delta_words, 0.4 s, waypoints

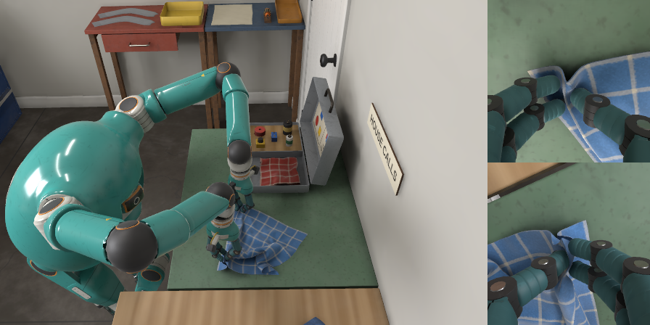R -75 960 704, 0 100 -1, -95 1 32, 0, tips 0 -8 146, 12 8 146, -12 7 147. L -30 997 921, 0 100 0, 71 0 -71, 6, tips 0 10 146, 12 -15 146, -12 -10 146. Base. Camera 1014, -1 66 75, 100 2 0

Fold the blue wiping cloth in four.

R right 0 open 1t500510496i500495498m500491496 L down 2 away 1 tipaway 0 close 6t500495499i500510500m500504500
